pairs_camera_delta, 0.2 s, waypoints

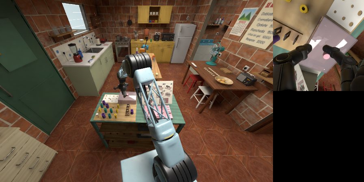R -156 44 1098, -3 71 70, -43 -64 64, 27, tips 0 -29 176, 30 124 157, 0 21 178, -30 124 157. Base. Head -15 41. Camera 1765, 0 -76 -65

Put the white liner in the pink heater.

position x=-51 y=-1 z=+18 rotation rx=+1.0 ry=+5.8 rz=+5.6 grip=-6 thumb thumb_x=+0 thumb_y=+2 thumb_z=+0 index index_x=+0 index_y=+1 index_z=+0 middle middle_x=+0 middle_y=-1 middle_z=+0 ring ring_x=+0 ring_y=+1 ring_z=+0 | base forward=+0 left=+0 turn_left=+0.0
